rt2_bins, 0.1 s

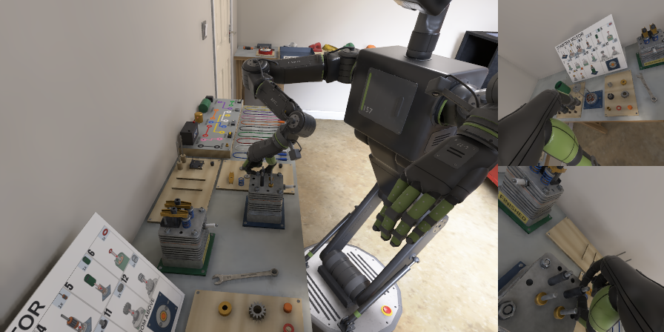R 425 -124 114, -5 -17 -99, 89 -46 4, 1, tips 13 36 107, 19 60 108, 7 45 63, -10 42 56, -22 42 51. L 405 344 339, 0 0 -100, -100 0 0, 96, tips 15 12 123, 21 -106 124, 4 -106 125, -13 -107 122, -28 -104 102. Base. Camera 780 530 652, -36 -74 -56, -90 43 2

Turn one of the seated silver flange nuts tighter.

0 128 128 128 128 128 128 255 125 120 137 125 136 137 128 128 128 128 128 128 128 128 128 128 128 128 128 128 128 0 128 128 128 128 128 128 128 128 128 128 128 128 128 128 128 128 128 128
